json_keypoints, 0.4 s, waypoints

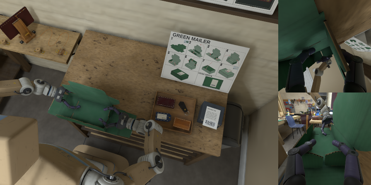R 362 -78 927, 7 99 -11, 100 -7 0, 44, tips 0 -32 146, 0 29 146. L 413 93 888, 10 -86 -49, 92 -12 38, 53, tips 0 35 146, 0 -34 147. Base. Camera 69 -373 2073, 38 12 -92, 29 -96 0
{"right": {"points": [353.8, -196.9, 940.6, 330.0, -75.7, 927.4, 394.2, -80.1, 927.5], "thumb": [0.0, -32.0, 145.9], "index": [0.0, 29.0, 145.9]}, "left": {"points": [401.1, 196.8, 946.7, 446.3, 88.8, 901.7, 379.4, 97.2, 873.6], "thumb": [0.0, 35.3, 145.6], "index": [0.0, -34.3, 146.6]}, "base": [0.0, 0.0, 0.000]}

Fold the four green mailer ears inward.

{"right": {"points": [342.4, -193.5, 922.9, 326.4, -69.5, 922.3, 395.7, -80.4, 920.8], "thumb": [0.0, -33.8, 145.8], "index": [0.0, 32.5, 146.7]}, "left": {"points": [400.4, 197.1, 941.1, 452.2, 89.1, 897.8, 374.3, 98.7, 864.6], "thumb": [0.0, 34.8, 145.6], "index": [0.0, -46.8, 147.6]}, "base": [0.0, -0.1, 0.000]}
